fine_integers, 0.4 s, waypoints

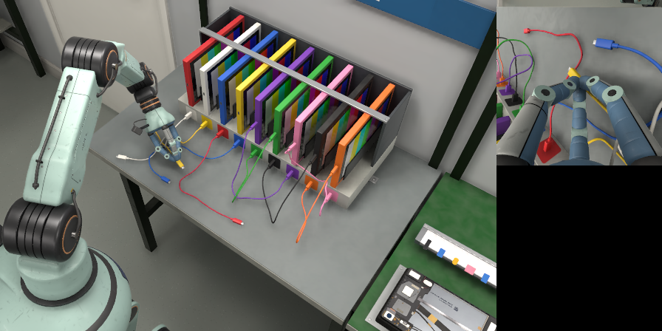R 426 103 48, -23 -70 -68, 22 64 -73, 0, tips 0 -6 149, 6 3 149, -6 4 149. Base. Camera -179 -655 1205, 48 38 -79, 61 -79 -1
42640,10282,4839,-4490,-27321,11961,0,0,-593,14878,565,343,14916,-577,376,14880,0,0,0

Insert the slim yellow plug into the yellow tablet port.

40645,-531,8602,-2390,-25358,13736,599,0,783,14081,-1102,-611,13861,956,-528,13926,-7,4,2
